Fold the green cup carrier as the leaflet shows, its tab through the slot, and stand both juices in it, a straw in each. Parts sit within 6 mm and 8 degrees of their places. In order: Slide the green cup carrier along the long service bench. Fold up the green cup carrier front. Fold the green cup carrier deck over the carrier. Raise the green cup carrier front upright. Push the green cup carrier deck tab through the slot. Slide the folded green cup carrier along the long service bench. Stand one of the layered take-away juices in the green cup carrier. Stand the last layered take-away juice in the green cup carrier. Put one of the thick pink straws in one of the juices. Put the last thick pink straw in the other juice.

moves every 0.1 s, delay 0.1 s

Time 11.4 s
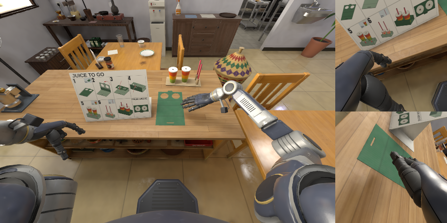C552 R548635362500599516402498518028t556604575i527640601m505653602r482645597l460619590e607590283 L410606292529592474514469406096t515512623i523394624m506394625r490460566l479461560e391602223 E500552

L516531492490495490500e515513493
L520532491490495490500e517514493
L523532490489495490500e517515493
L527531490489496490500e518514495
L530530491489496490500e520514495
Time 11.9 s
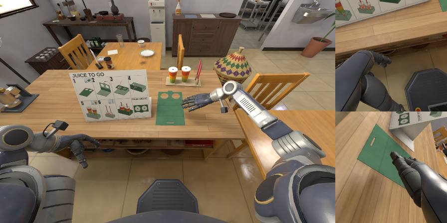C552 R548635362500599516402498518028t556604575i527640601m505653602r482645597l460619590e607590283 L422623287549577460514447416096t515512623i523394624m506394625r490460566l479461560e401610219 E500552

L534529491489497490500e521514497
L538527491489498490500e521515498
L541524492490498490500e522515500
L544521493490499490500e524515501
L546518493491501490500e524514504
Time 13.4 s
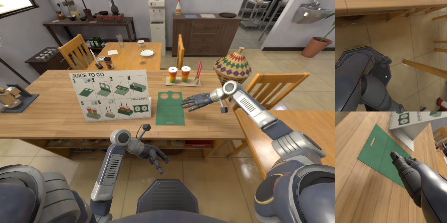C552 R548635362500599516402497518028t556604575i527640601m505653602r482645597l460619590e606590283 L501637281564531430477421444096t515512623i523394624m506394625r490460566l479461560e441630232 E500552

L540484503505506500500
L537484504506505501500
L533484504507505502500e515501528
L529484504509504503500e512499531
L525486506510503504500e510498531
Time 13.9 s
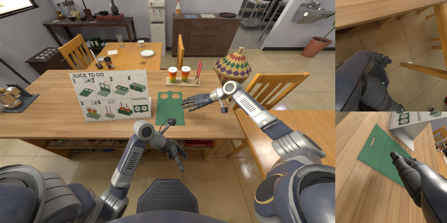C552 R548635361500599516402497518028t556604575i527640601m505653602r482645597l460619590e606590283 L520629284556542429474427437096t515512623i523394624m506394625r490460566l479461560e450631248 E500552

L523487505511504505500e509496531
L520489506512503506500e507494532
L516491507512502506500e504493531
L512493508512501507500e502492531
L510495508513501507500e501490531
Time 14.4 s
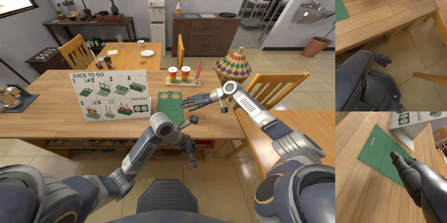C552 R548635361500599516402497518028t556604575i527640601m505653602r482645597l460619590e606590283 L531624288546563438478440423096t515512623i523394624m506394625r490460566l479461560e453628265 E500552

L507497509514501507500e499489530
L504498511514500508500e498488528
L502500512514499508500e496487527
L499502512514499508500e494486526
L497503513513499508500e493486525
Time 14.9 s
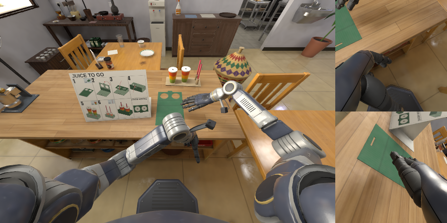C552 R548635361500599516402497518028t556604575i527640601m505653602r482645597l460619590e606590282 L533625296534584458486460409096t515512623i523394624m506394625r490460566l479461560e451621281 E500552

L495504514513499508500e493486524
L493505515513498508500e492486522
L492505515512498507500e492485520
L491504515512499507500e491485518
L489505514511499507500e492485516
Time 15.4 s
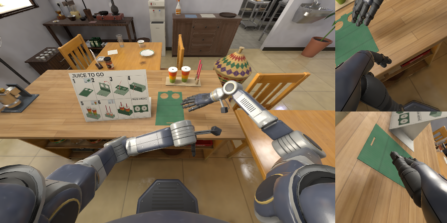C552 R548635361500599516402497518028t556604575i527640601m505653602r482645597l460619590e606590282 L529628305522596481493482402096t515512623i523394624m506394625r490460566l479461560e447613293 E500552

L488505514510498507500e492486515
L488505514510498507500e492486514
L488505513509499506500e492487512
L488504512509499505500e492488510
L489503511508499505500e493489509
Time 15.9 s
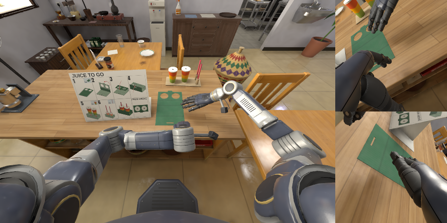C552 R548635361500599516402497518028t556604575i527640601m505653602r482645597l460619590e606590282 L522631314510599499497499400096t515512623i523394624m506394625r490460566l479461560e443605300 E500552

L489503510507499505500e494489508
L490503508506499504500e495491506
L491502507505499503500e495492505
L492502506504499503500e496493505
L494501505503500502500e497494504
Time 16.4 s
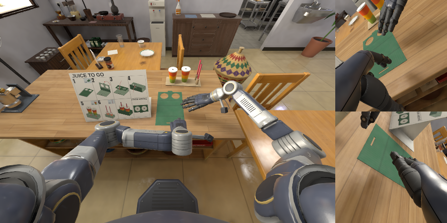C552 R548635361500599516402497518028t556604575i527640601m505653602r482645597l460619590e606590282 L517633320503599510499510401096t515512623i523394624m506394625r490460566l479461560e440601303 E500552

L496500503502500502500
L497500501
hold
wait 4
L498499498
hold
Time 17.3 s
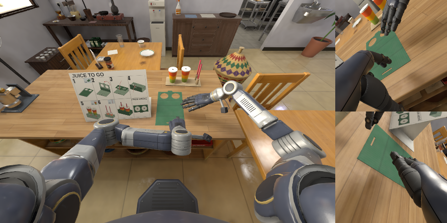C552 R548635361500599516402497518028t556604575i527640601m505653602r482645597l460619590e606590282 L516633321501599512499512401096t515512623i523394624m506394625r490460566l479461560e439600304 E500552

hold
R498504499 L499497498507500500500
R498509499 L499494497513499500500
R499511499 L499493497515499500500
R499511499500501500500 L499494497515500500500
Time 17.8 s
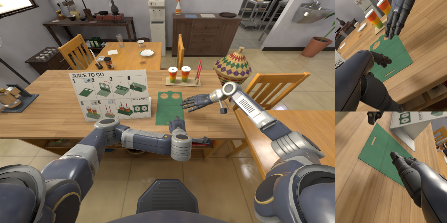C552 R548638361500599516402497518028t556604575i527640601m505653602r482645597l460619590e606591282 L515631321501597524499524403096t515512623i523394624m506394625r490460566l479461560e441600304 E500552

R498510499 L499495497515500500500e506495504
R498510499 L498495497515500500500
R498510499501500500500 L498494497516500500500
R499510498 L499494497515499500500
R499510498 L499495498515499500500
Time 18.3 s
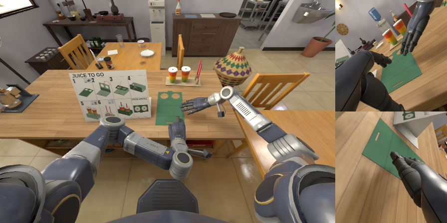C552 R547644361500599517402497518028t556604575i527640601m505653602r482645597l460619590e604594281 L515628321501587549499549413096t515512623i523394624m506394625r490460566l479461560e444598305 E500552

R499510499 L498496498514500500500e502509494
L499497498508500500500e498512492
hold
R499499499 L499499499501500500500
L499500499
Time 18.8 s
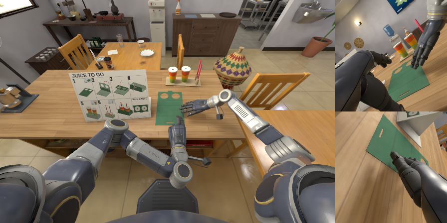C552 R547648361500599517402497518028t556604575i527640601m505653602r482645597l460619590e603596281 L515626321501576564500564424096t515512623i523394624m506394625r490460566l479461560e446601303 E500552

hold
hold
hold
R498499499
hold
hold
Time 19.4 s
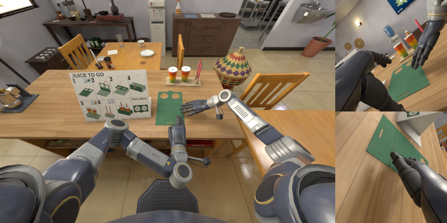C552 R547648361500599517402497519028t556604575i527640601m505653602r482645597l460619590e603596281 L515626321501576565500565424096t515512623i523394624m506394625r490460566l479461560e446601303 E500552

hold
R499509499 L499502499e497504497
R499519499 L499505499e495507494
R499520499 L499506499500500500500e495508493
R499514497500500500500 L499506499e495508493
R499508488 L499505500e495508493
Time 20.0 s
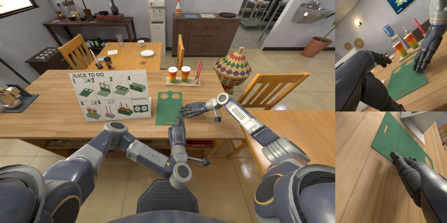C552 R547655361500599517402497519028t556604575i526641600m505653602r482645597l460619589e601599280 L515629321501576565500565424096t515512623i523394624m506394625r490460566l479461560e444605300 E500552

R499504478i501502497m500500501 L499505499e495508493
R499503472m500499502 L499505499e495508493
R499502469i503501498m500499502e509505478 L499506499e495507493
R499502468499499499500i504501498m501499501e509504477 L499506499e496507493
R499502468i504501497m501500500e507504477 L499506499e496507493
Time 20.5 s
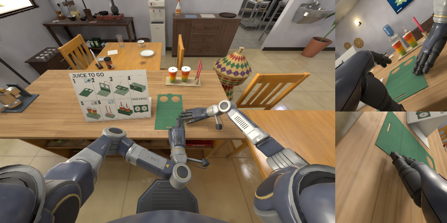C552 R546656349499598517402495519030t556604575i524643598m504654601r482645597l460619589e606603268 L515632321500576565500565424096t515512623i523394624m506394625r490460566l479461560e442609297 E500552

R499501469i504501497 L500505500e496507492
R500501470i504500497m501499501 L500505499499501500500e495507492
R500503474i504497501m500499501l500503497 L499506499e495507492
R499504480i503499498 L499505499500500500500e496506492
R499503488i502498500m501497503 L499503499e498504496
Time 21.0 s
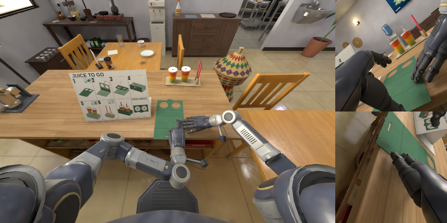C552 R546657335498599517402495519031t556604575i528644595m504656599r482645597l460621588e608605255 L515635321501577564499564423096t515512623i523394624m506394625r490460566l479461560e440613292 E500552

Ri502499499l499502497
Rm502495505l499502497
Ri501499501
Ri500500502m502496505l500502498 L499501500
Ri500500503m503496505l500502497 L498510500e496506491
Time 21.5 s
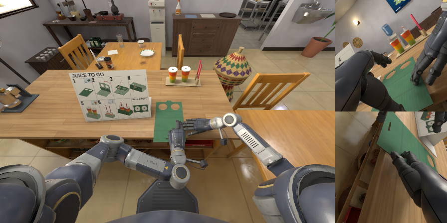C552 R546657333498599517402495519031t556604575i529644593m503656598r482645597l460622586e608606254 L515636321501577564499564423096t515512623i523394624m506394625r490460566l479461560e440613292 E500552

Ri499499503m503495506 L498519501500499500500e494512483
L498522503
Rm503495507l500499501 L497519506501499499500
Ri499498503m503495507 L498508509
Rm503493508 L499496511
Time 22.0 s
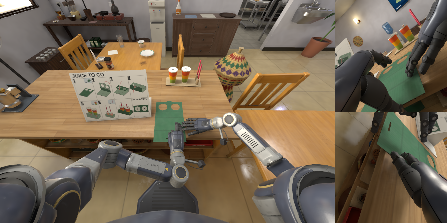C552 R546657333498599517402495519031t556604575i528644594m503656599r482645597l460623585e608606254 L514645323500576565500565424096t515512623i523394624m506394625r490460566l479461560e438617287 E500552

Ri499498503m504495506 L499488511
Ri499498503m504495506 L499483509
Ri499498504m504495506 L499480510
L499479511t501494502
Rm505494506 L499479512t501493503
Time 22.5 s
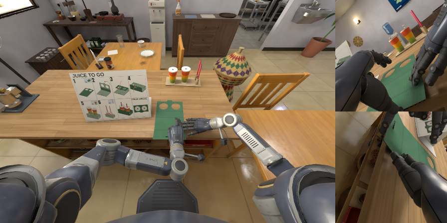C552 R546657333497599517402494519031t556604575i526644596m503655601r482645597l460623585e608606254 L514638329500577564500564423096t514517621i523394624m506394625r490460566l479461560e437614290 E500552

Ri500496505 L499481514t502492503e500492510
Ri500495505m506495505 L499484516t502492503
Ri501495506m505493507 L499487517t502492503
Ri501495504m505493507 L499489517t502493502
Ri502497503 L499491516
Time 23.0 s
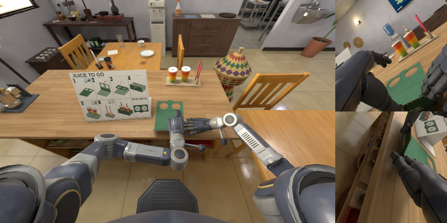C552 R546656333497599517402493519030t556604575i525643597m505653602r482645597l460623585e608606254 L514629337500577564500564423096t515512623i523394624m506394625r490460566l479461560e436611294 E500552

Ri504498501 L499494510
Ri505499500m503494505 L499498501
Ri505499499 L499502490
R501504498i506500499m502494506 L500505481t500495502
R501504504i506500498m502493506 L500502478e505503497
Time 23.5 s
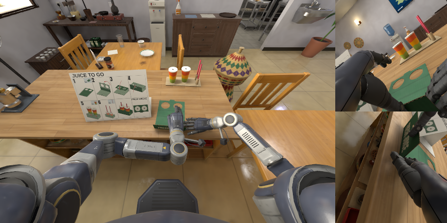C552 R546656333496599517402493520028t556604575i525642599m506652603r482645597l460623585e608606254 L514628337500576565500565424096t516510623i523394624m506394625r490460566l479461560e436611293 E500552

R501503510i505500498 L500494479t500499500
R501502514i504500498m500493507 L498478486498500500500
R501501516i501500497m499495506 L497464496495499500500t500501499e506500501
R500497512i500501495 L492464514490499501500t499504499e502499501
R501493506i500502495m498495506 L488470529485500500500t499504499
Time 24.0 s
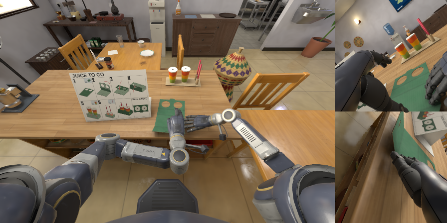C552 R546656340497599517402494518028t556604575i530642598m510651604r482645597l460623585e607604261 L513618331500580560501560420096t516508624i523394624m506394625r490460566l479461560e438611294 E500552

R501488502i498502498m497496505 L486475536483500499500t499503499
R500483500i497502500m496498503 L486478537482500500500
R500475498i497500502m496505496 L487480537482501500500t500501500e499478520
R500470494i498499503m498506494 L487481537483500499500
R503477482i499499502m499505494 L488484539483500499500
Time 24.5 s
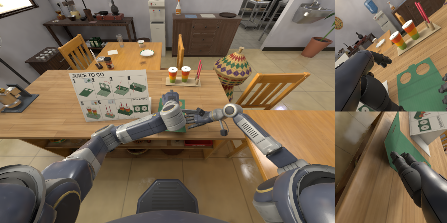C552 R546648340499599516402496518028t556604575i527645595m505649608r482645597l460623585e609601263 L507607348499594533500533406096t515512623i523394624m506394625r490460566l479461560e437604300 E500552

R505488469500499500500i500499501e509497476 L492488540482500500500
R506496464i500501499 L495492541482500500500
R507499465500499500500i500501498 L497497542483500499500
R504499478i500502497 L499501541484500499500
L501503539485500500500
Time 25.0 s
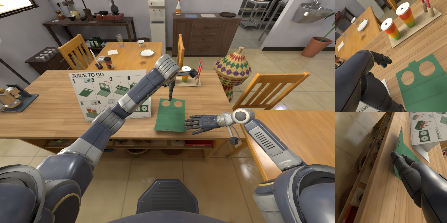C552 R550641324499599517402496517028t556604575i526643597m504651606r482645597l460623585e613600247 L503602373500600495501495400096t515512623i523394624m506394625r490460566l479461560e446585313 E500552

Ri501500500 L500503527490500500500
R499500500i500499501 L499502511
hold
L498500498501499500500
hold
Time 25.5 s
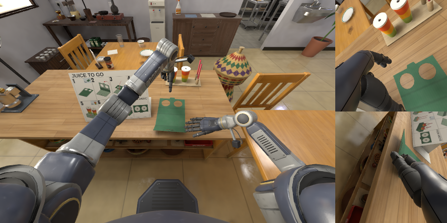C552 R550641323499599516401496517028t556604575i527643597m504651606r482645597l460623585e613600247 L504603381500598483500483402096t515512623i523394624m506394625r490460566l479461560e451579314 E500552

hold
hold
hold
R500500499
hold
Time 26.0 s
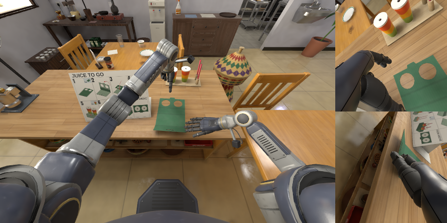C552 R550641324499599516401496517028t556604575i527643597m504651606r482645597l460623585e613600247 L504603381500598483501483402096t515512623i523394624m506394625r490460566l479461560e451579314 E500552

R499500499
L499499499
hold
R498501499500501499500 L501500501500502500500t500495501i500508501m500505500
R494508496500505499500 L508507510500506500500t500488501i500515501m500512500
R491514494500508499500 L513511517500509500500t500488501i501514500m500512500
R494515495 L509508512500506500500t500487500i501511500m500512500
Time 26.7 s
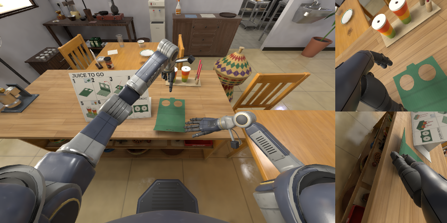C552 R548644323501599516402497522028t556604575i527643597m504651606r482645597l460623585e611602245 L506605385499598482495482402084t515504624i523407626m506402625r490460566l479461560e455577315 E500552

R497515497 L503502505t500488500i500505500m500512500
R499515499 L500500502t500494500i500505500m500505500
R499514499 L499500502t500495500m500505500
R499513499 L499500502t500496500m500501500l500500499
R499512499 L499500502t500490499i499504500m500505499r500499498l501499498
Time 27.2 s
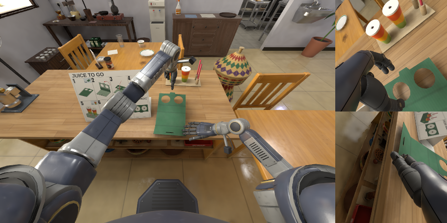C552 R547653322502599516403498524028t556604575i527643597m504651606r482645597l460623585e609606243 L508607388498598482492482402060t515491624i524416625m506415625r490460566l479461560e457575315 E500552

R500511499 L499500501t500498500i500502500m500502500r500499500l501500500
R500510499m500502497 L500500501t500502500i500499500m500501500l500500501
Rm501501498 L500500502i500498500r500500501
Rm501497503 L499500503t500503500i500499500
Rm501497503 L498500503
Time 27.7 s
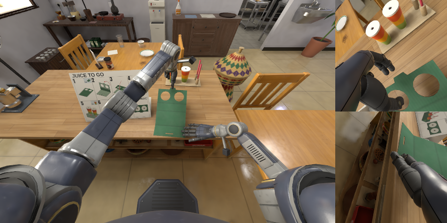C552 R547656323499598517403495524030t556604575i526644596m504654601r482645597l460623585e607607242 L508607390498598483492482402056t515488624i524417625m506417625r490459566l479461560e457574316 E500552

Ri501499501m501500499 L498500502
R499504499m501500498
Rm501500498 L499500500
Ri500499502m501500498
Rm501498500
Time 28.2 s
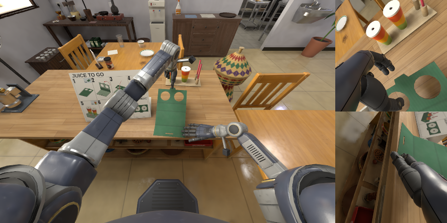C552 R547657323499598518403494524031t556604575i527644595m504655601r482645597l460623585e607607241 L508607391498598482492482402058t515489624i524417625m506417625r490460566l478461560e458574316 E500552

Rm501501496 L499503500t500494500i500505500m500505500
Ri501499501 L499517504500501499500
Ri501499501 L499530506i500505500m500505500
Rm501500500 L499528503t500496500i500505500m500505500e499507497
Ri501497504m501499501 L499519497501500500500t500496500i500505500m500505500
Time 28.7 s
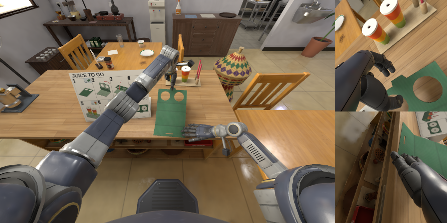C552 R547657322499599517403495525032t556604575i527646594m505656596r482645597l460623585e607607242 L508616393499598482491482402047t515484624i524422625m506423625r490460566l478461560e459576315 E500552

Rm501499502 L498509491i500505500m500505500
Rm501498503 L498500487t500496500i500505500m500505500
Ri501496504 L497494490t500496500i500505500m500505500
Ri501496504m501498503 L498490493t500496500i500505500m500505500
Rm500498504 L499487493t500496500i500505500m500505500
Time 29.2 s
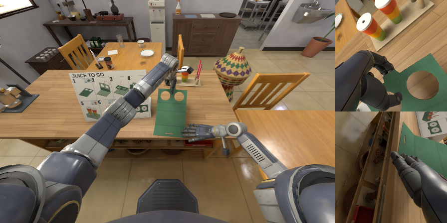C552 R547657322499599517403495525032t556604575i527645594m505656598r482645597l460623585e607607242 L508619389499599483491483402033t515478624i524430625m506431625r490460566l478461560e455581314 E500552

Ri501494506 L498485490501500500500t500496500i500505500m500505500
Rm500497504 L498483488t500496500i500505500m500505500
Rm500498503 L498483486t500496500i500505500m500505500
Ri501494506m500498503 L497483485t500496500i500505500m500505500
Rm500497503 L497484484500500500500t500496500i500505500m500505500
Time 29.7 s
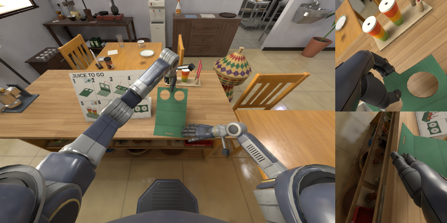C552 R547657322499599517403495525031t556604575i527644595m504655599r482645597l460623585e607607242 L507610383499599484491484402019t515472624i524438625m506439625r490460566l478461560e451582314 E500552

Ri501494506m500496504 L498484484t500496500i500505500m500505500
Rm500496505 L498484483501500500500t500495500i500506500m500505500
Ri501495506m500497504 L498485481t499495500i500506500m500505500
Rm500496504 L497487480t499495500i500506500m500505500
Ri501495507m501496505 L497488479t500495500m500504500
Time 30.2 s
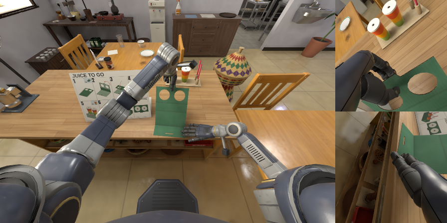C552 R547657323499599517403495525031t556604575i527644596m504655600r482645597l460623585e607607242 L507602374499599486491486401005t515466624i524446626m506446626r490460566l478461560e448583313 E500552

Rm501496505 L497489479500500500500t500495500
Ri501495506 L498490479t500499499i499502499m500501499
Ri501494506m500495506 L498492481500500500500t501494498i499505498m500504498r500500499l500500499e494500500
Ri501493507 L498496488t501489495i498507497m500506496r500500497l501500497e495500500
Ri501494506 Lt502486495i498507497m499507496
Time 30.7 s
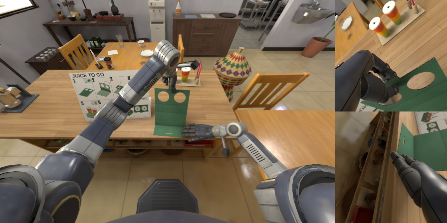C552 R547657323498598517403494525030t556604575i527643597m504654601r482645597l460623585e607607242 L505596363499599487491487401000t515463624i524449625m506449625r490460566l478461559e445585313 E500552

Ri502495505m500496505 Lr500500497l501499497
R501504499499500496500m500496504 Lr500500497l501500497
Rm500495505 Ll500500498
Ri501496505 Lr500500497l500500498
Rm500495505 L499501502
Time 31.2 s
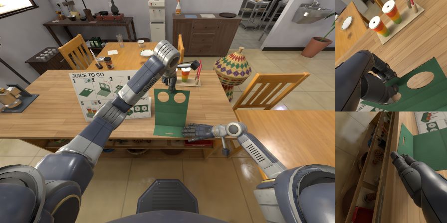C552 R547656323499598517403494525030t556604575i527643597m504654601r482645597l460623585e607607242 L505596363499599486491486401000t515462624i523450625m505449625r491460561l479461555e445584313 E500552

L501508513r499500497l500499498
Ri501496504 L502515523
Ri501497503 L502519526500501500500
R501502499i501496504 L502521526t502487496r500499498l500499498
R500495499499501496500i501496503 L502523524
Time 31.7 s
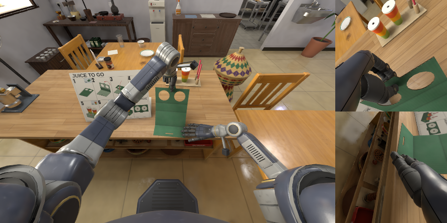C552 R547656323499598517403494525030t556604575i527643597m504654601r482645597l460623585e607607242 L507603373499599486490486402000t515462624i523449625m505449625r490460558l478459553e448584313 E500552

R499487500i501496503m500495506e507493509 L501525522
R500479507e508490516 L501526520t501488496i498508497r500498499
R500476515500501499500i499502499m500501499e507490522 L502527518
R500483521i499502498m500504496 L501528516
R500492526i499503497m500504495 L500529515
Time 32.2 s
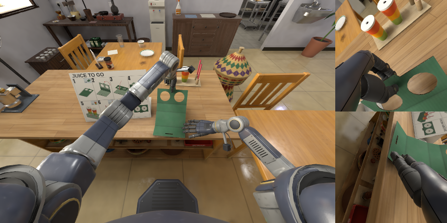C552 R547648327502599517404497526027t556604575i527641599m505650606r482645597l460623585e610603250 L508617385498599485490485402000t514462624i524448626m505449625r490457556l478459551e453584313 E500552

R498500527 L500530514
R498506525 L500528510
R498508516 L500516505
R497506508
R498503502
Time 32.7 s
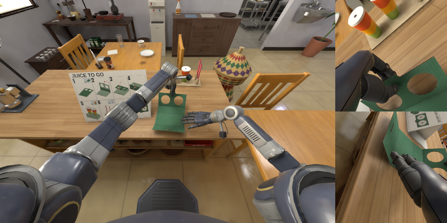C552 R547650339502599516404497526029t556604575i527643597m505653602r482645597l460623585e608603260 L508630391498599485490485402000t514462624i524448626m505449625r490457556l478459551e456585311 E500552

hold
R499500499
L499500499
R499501499 Lt502484494i498510496m500508496
R498508499500501500500 L499499498t503478490i497513494m500511494
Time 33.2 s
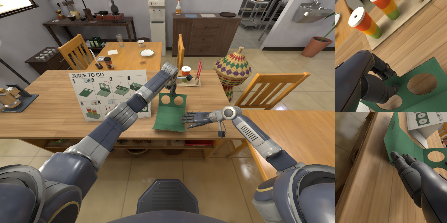C552 R546650340502599517404497526029t556604575i527643597m505653602r482645597l460623585e608603260 L508629391498599486490486402000t514462624i524449625m505449625r490457556l478459551e456585312 E500552

R497515499500502500500 L499498496501501499500t503477490
R498518499500502500500 L499498496501502499500
R501516499 L499496494i495513495m498511494
R501510499 L497486483504501500500
Ri501499502m500499502 L496478471507501499500e473518493
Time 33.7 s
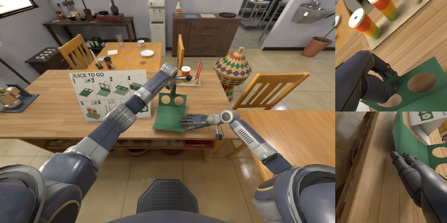C552 R546657340500599517404495528033t556604575i526646593m504657597r482645597l460623585e605607258 L508626387499599489488489401000t515461623i525450626m506449625r490457556l478459551e452589311 E500552

L494479464510500498500e470522489
Ri501496505m500497504 L494484461512500499500
Ri501497504m500495506 L495490460514500499500
Ri501497504m500495507 L495494461515500498500
R499504499i501496505m500494507 L495500463515500498500
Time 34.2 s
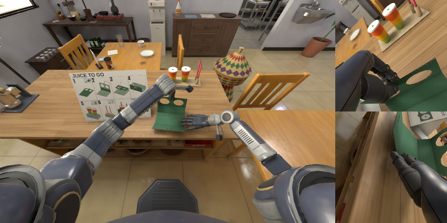C552 R546658341499598517404494528033t556604575i527647593m504657598r482645597l460623585e605607258 L505618368502599514489514402000t514462624i525450625m505450625r490457556l478459551e437604301 E500552

Rm500494508 L496505466515500499500
Rm500494507 L496508468515501499500e486527467
Ri501496504 L496510470515501498500e486526463
Ri501496505m500493508 L497513473515500498500t503475489m500509495e490526458
Ri501495505m500493508 L497515477515500499500e493525453
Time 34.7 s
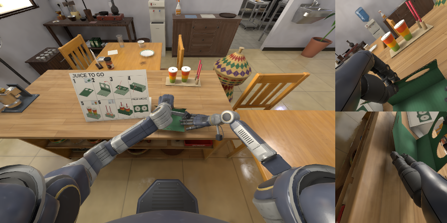C552 R546657341498598518404493528031t556604575i527645596m504655601r482645597l460623585e605607258 L503621353506590543490544411000t515462624i525451625m506450624r490457556l478459551e430619281 E500552

Ri501494506m500494506 L497517478515500499500e495523447
Ri501495505m500493507 L498517479514500499500e497519446
Rm501495505 L498515484511500499500
Rm501495504 L500513491508500500500
Rm501495504 L501512501507500500500e498502490
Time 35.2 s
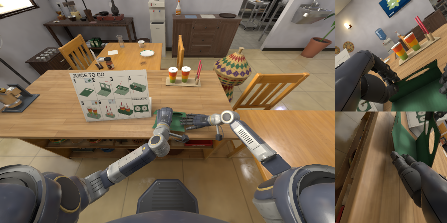C552 R546657341498598518404493528030t556604575i526643597m504653602r482645597l460623585e605608259 L502627344508576565492565425000t515462624i525451625m507450624r490457556l478459551e428627258 E500552

Rm501496503 L502512508506501500500e499501496
Rm501497502 L503513511504501500500e501500500
Ri502496504m501498501 L503513513503500500500
Rm501499500 L503513513
Rm501499499 L503513512500501501500
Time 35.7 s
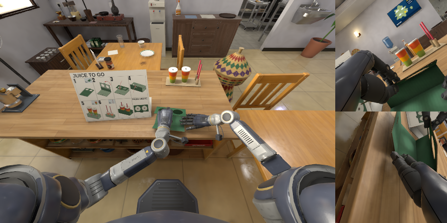C552 R546657341498598518404493529030t556604575i527643597m504654602r482645597l460623585e605608258 L503630350509568572493573432000t515462624i525450626m507449625r490457556l478459551e429628257 E500552

Rm501500498 L503514511499501501500
Rm501500498 L503513509
Rm500499499 L502510505
L501506501497501501500t504475489i495514493
Rm500497502 L501500501494500501500
